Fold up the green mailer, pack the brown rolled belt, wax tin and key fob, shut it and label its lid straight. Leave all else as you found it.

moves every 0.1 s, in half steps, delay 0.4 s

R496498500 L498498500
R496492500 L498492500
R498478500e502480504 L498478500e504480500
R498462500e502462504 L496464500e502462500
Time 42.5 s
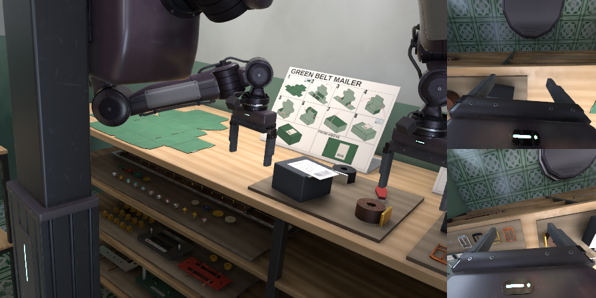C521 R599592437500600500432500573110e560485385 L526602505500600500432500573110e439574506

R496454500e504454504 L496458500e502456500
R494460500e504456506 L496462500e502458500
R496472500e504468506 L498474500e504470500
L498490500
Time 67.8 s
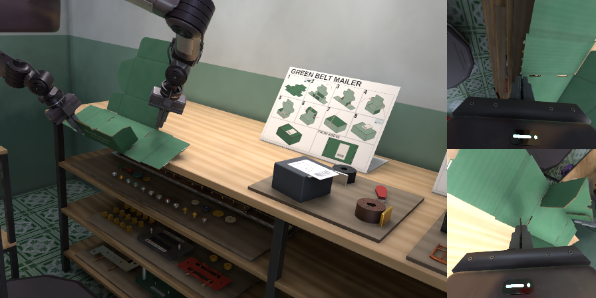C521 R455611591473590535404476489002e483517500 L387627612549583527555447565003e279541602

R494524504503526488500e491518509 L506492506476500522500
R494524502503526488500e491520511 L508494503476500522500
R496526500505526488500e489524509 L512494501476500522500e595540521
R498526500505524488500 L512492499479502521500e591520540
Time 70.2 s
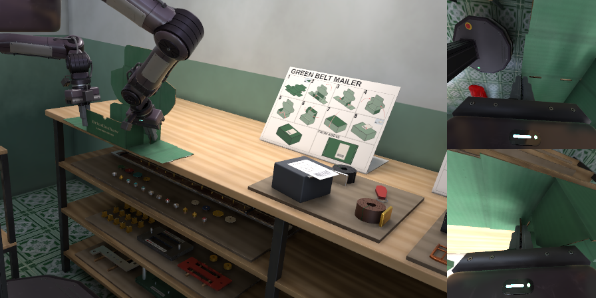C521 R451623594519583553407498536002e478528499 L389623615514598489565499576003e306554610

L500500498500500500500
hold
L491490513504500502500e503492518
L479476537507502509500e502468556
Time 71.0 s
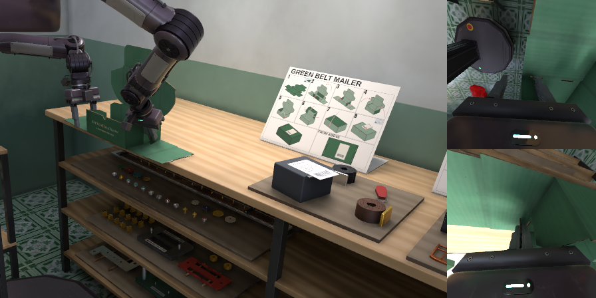C521 R451623594519583553407499536002e478529499 L388622615513599489565500576059e307553611

L524486610473496454460
L535488595469496462464e544488535
L547492579466496470500e575484551
L554496560469496478500e595488547
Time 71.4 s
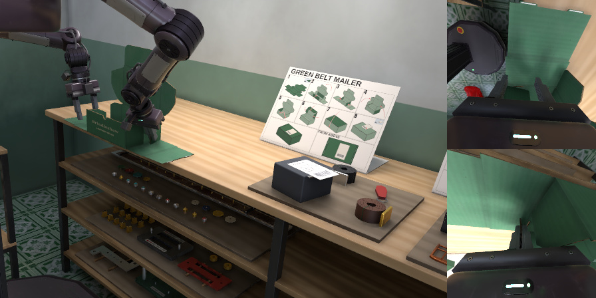C521 R451623594519583553407499536002e478529499 L387620633524597489564493576050e299541623

L562504534471496484500e612490536
L554508504481492491500e575498517
L536508468494486498500
L508508448502476504500
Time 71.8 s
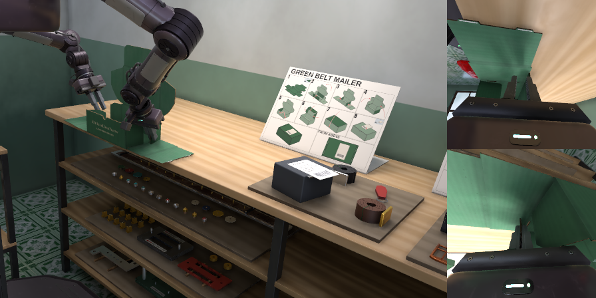C521 R451623594519583553407499536002e478528499 L394618655551581470559493580019e306538630

L479502454505462508500
L467498460505452510500
L473498452505446514500e410514436
L486498443503444516500e434516435
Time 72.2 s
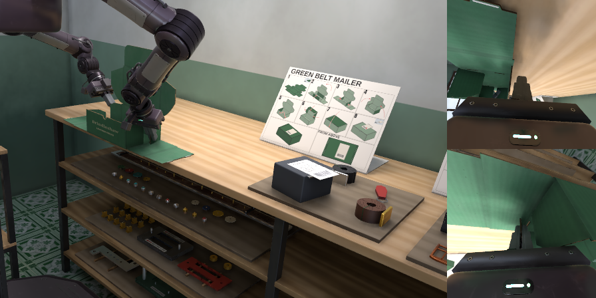C521 R451623594519583552407498536002e478528499 L406619656559571462554500584000e319538633

L504498436503442518500
L521498433501440520500
L540500439499440514500
L558500448500440506500
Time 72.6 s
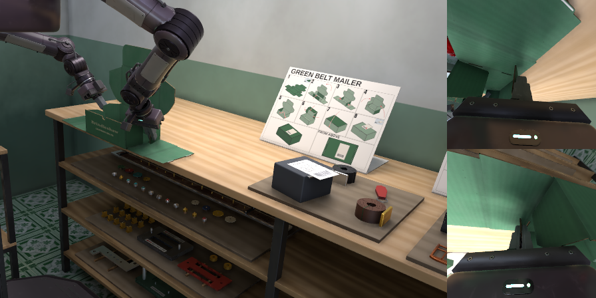C521 R451623594519582553406499535002e478528499 L400619646561578485523500597000e297542620

L566500467500442504500
L569500483498446504500
L560500498498456502500
L544500507500470502500
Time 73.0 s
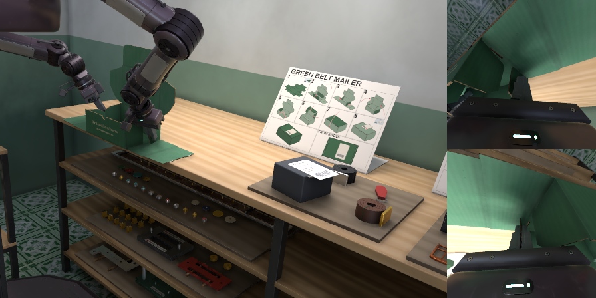C521 R451623594519582553407498535002e478528499 L404619634552585511478500598000e294549608

L524498508500484502500
hold
hold
L500500500
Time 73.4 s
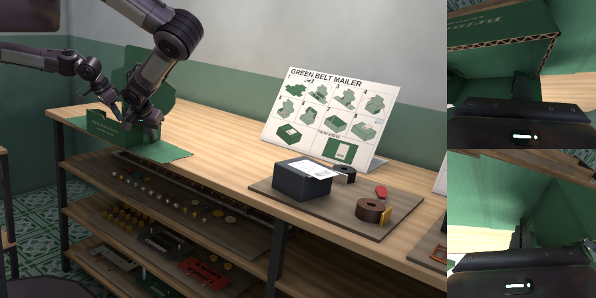C521 R451623594519583553407498537002e478529499 L418619630541586529441501581000e307558601

L498494500500504498500
L486460495502516498500
L471426490502526498500
L455416487499516492500
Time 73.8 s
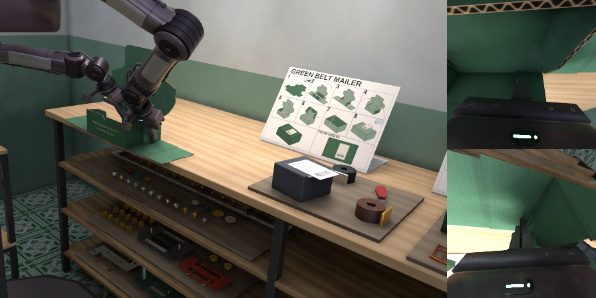C521 R451623594519583553407499537002e478529499 L421619631538587532436500576000e311559601

L443422484497500484500e432484463
L427450477494480474500
L418478472491464463500
L420492470487458457500
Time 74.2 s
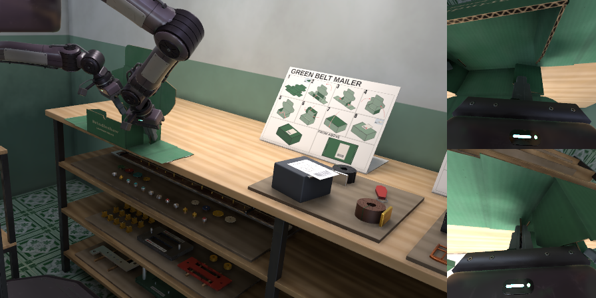C521 R451623594519583553407498537002e478529499 L418611630542586528444500583000e306559599

L428498473487458457500
L439508478485458457500
L445518480485458457500
L453528483483460457500
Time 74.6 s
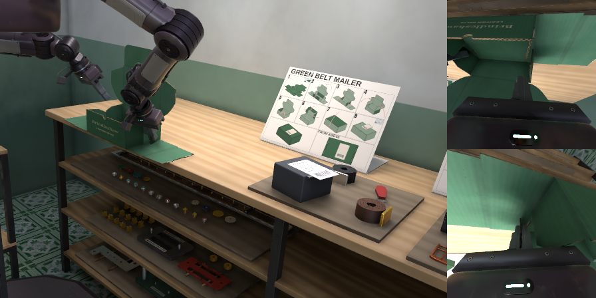C521 R451623594519583553407499536002e478529499 L403599625554578531436515575000e284549592

L459534485481462457500
L465544492479462456500
L468554496479462456500
L472564500477464458500
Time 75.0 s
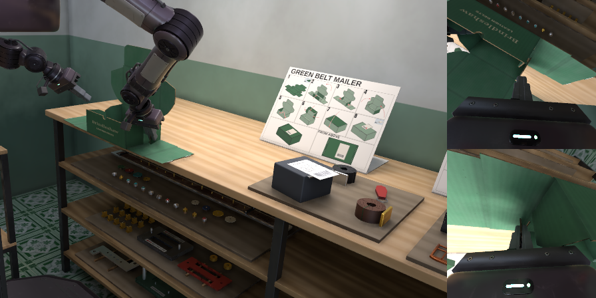C521 R451623594519583553407499536002e478529499 L389601620566562542426546549000e270537579

L472572506475464458500
L473586512473464458500
L475594516473466460500
L484586525476470466500
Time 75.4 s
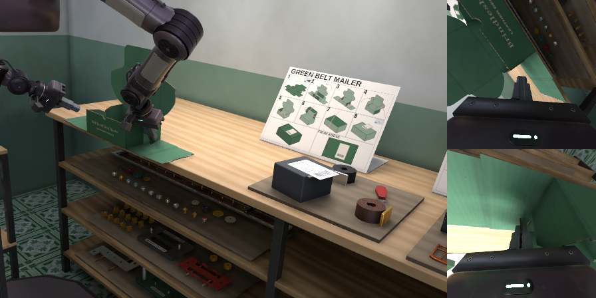C521 R451623594519583553407499536002e478529499 L381611618570546554436575519000e270537566

L498568532480476473500
L517524541487488485500
L527480546492502497500
L512442535490516499500e447478542
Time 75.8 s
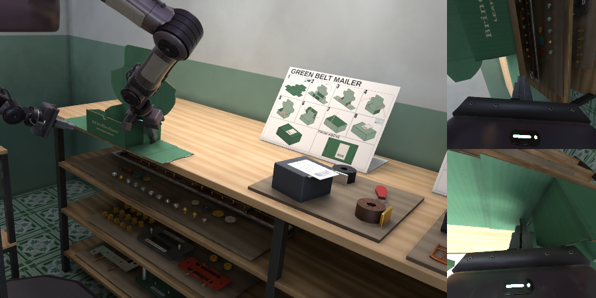C521 R451623594519583553407499536002e478529499 L375629621567536564462592488000e282546556

L495418518484526495500e416452552
L496410500479528490500e416440554
L509410489473526490500
L524416476473520490500
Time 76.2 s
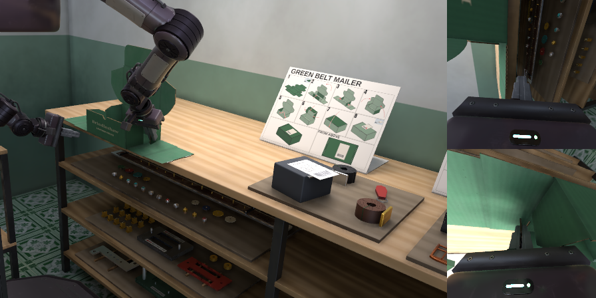C521 R451623594519583553407498536002e478529499 L378635630566534567476594475000e290552557

L534426470478512494540
L539450481501510510540
L538472497526514526540
L532484504538520533540
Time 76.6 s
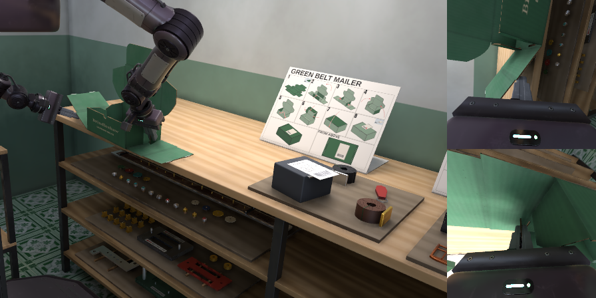C521 R451623594518582554407497537002e478528498 L378617631579540547476590464000e273541568

L522488504538522535540
L518486501536522537540
L518486499534522536531
L522488496531522538500
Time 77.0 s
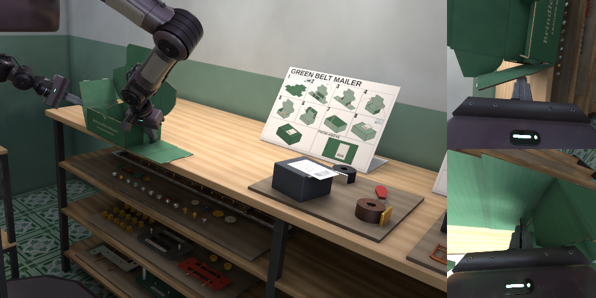C521 R451623594519583553407497537002e478529499 L386606627579546539465588467000e270538572

L526490494529524540500e522522532
L531492492527524540500e532530530
L535496490525524542500e544540525
L535508490521524544500
